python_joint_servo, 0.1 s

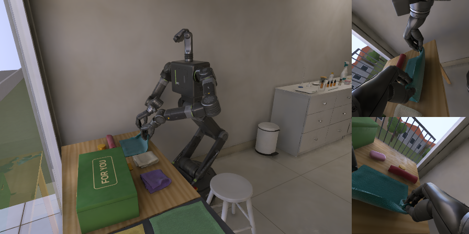R joints 32 14 -64 111 -12 -110 83, 404 -51 803, 10 -5 -99, 89 -44 11, 0, tips 15 43 123, 24 56 125, 4 55 125, -13 49 122, -27 52 109. L joints 61 51 -85 101 87 -35 -28, 440 129 801, 5 -11 -99, -37 92 -12, 0, tips 17 -44 123, 22 -58 126, 4 -53 124, -13 -51 122, -27 -53 110. Torso joints 298. Base. Camera 1001 1274 1419, -53 -77 -35, -82 57 -1
right.servo_j([0.554, 0.246, -1.121, 1.942, -0.202, -1.915, 1.449])
right.gripper.move(0.000)
right.move_thumb(0.015, 0.043, 0.123)
right.move_index(0.024, 0.056, 0.125)
right.move_middle(0.004, 0.055, 0.125)
right.move_ring(-0.013, 0.049, 0.122)
right.move_little(-0.027, 0.052, 0.109)
left.servo_j([1.073, 0.897, -1.479, 1.764, 1.515, -0.603, -0.496])
left.gripper.move(0.000)
left.move_thumb(0.017, -0.044, 0.123)
left.move_index(0.022, -0.058, 0.126)
left.move_middle(0.004, -0.053, 0.124)
left.move_ring(-0.013, -0.051, 0.122)
left.move_little(-0.027, -0.053, 0.110)
torso.move(0.298)
base.move(0.000, 0.000, 0.000)

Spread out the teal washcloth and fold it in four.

right.servo_j([0.498, 0.254, -1.136, 1.971, -0.195, -1.910, 1.465])
right.move_thumb(0.019, 0.068, 0.110)
right.move_index(0.019, 0.039, 0.119)
right.move_middle(0.005, 0.048, 0.121)
right.move_ring(-0.013, 0.050, 0.122)
left.servo_j([1.046, 0.929, -1.515, 1.835, 1.372, -0.596, -0.357])
left.move_thumb(0.019, -0.068, 0.110)
left.move_index(0.020, -0.040, 0.118)
left.move_middle(0.005, -0.048, 0.121)
left.move_ring(-0.013, -0.052, 0.122)
